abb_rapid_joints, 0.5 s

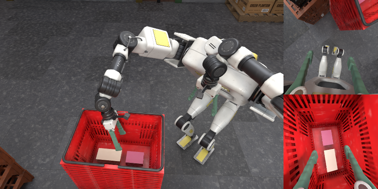R joints 156 20 -124 71 -52 43 18, 740 -151 813, -3 37 -93, 73 65 23, 97. L joints 169 12 -75 124 -84 46 -150, 366 55 969, -6 0 -100, 0 -100 0, 124. Torso joints 187. Camera 1000 290 1669, -48 -51 -72, -73 68 0
T_ROB_R: MoveAbsJ [155.7,19.6,-124.1,71.4,-52.2,43.2,18.3], vmax, fine, tool0;
T_ROB_R: g_MoveTo 97.1;
T_ROB_L: MoveAbsJ [169.4,12.3,-74.8,123.5,-83.7,46.1,-150.5], vmax, fine, tool0;
T_ROB_L: g_MoveTo 124.0;
Set_torso [186.8];

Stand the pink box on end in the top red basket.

T_ROB_R: MoveAbsJ [151.6,15.8,-122.7,66.2,-56.6,45.2,16.2], vmax, fine, tool0;
T_ROB_L: MoveAbsJ [169.7,12.4,-74.6,123.3,-83.9,46.4,-150.6], vmax, fine, tool0;
Set_torso [184.4];
